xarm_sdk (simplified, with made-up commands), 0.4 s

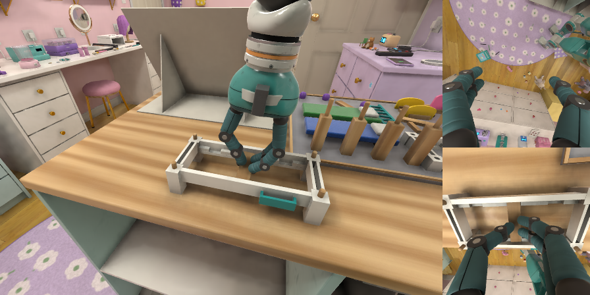R 313 -275 858, 7 3 -100, -87 -48 -8, 5, tips 0 -12 146, 12 10 147, -12 10 147. L 301 389 1097, 0 0 -100, -76 -65 0, 112, tips 0 66 145, 12 -64 147, -12 -64 147. Base. Head -46 35. Camera 170 -63 1057, 57 -59 -57, -72 -70 0
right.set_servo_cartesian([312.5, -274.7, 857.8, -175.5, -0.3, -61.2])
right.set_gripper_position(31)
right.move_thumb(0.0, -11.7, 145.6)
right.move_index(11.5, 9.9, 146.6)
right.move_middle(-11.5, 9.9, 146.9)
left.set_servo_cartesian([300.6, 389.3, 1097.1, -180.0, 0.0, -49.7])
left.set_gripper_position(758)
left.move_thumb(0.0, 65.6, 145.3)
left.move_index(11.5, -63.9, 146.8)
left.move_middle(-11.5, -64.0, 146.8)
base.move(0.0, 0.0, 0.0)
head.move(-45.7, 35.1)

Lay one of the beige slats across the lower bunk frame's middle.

right.set_servo_cartesian([313.4, -273.8, 855.8, -179.6, -0.4, -61.2])
right.set_gripper_position(0)
right.move_thumb(0.0, 0.7, 139.8)
right.move_index(11.5, 0.7, 142.8)
right.move_middle(-11.5, 0.3, 142.6)
left.set_servo_cartesian([300.4, 389.2, 1097.0, -180.0, 0.0, -49.7])
left.set_gripper_position(760)
left.move_index(11.5, -64.7, 146.7)
left.move_middle(-11.5, -64.8, 146.6)
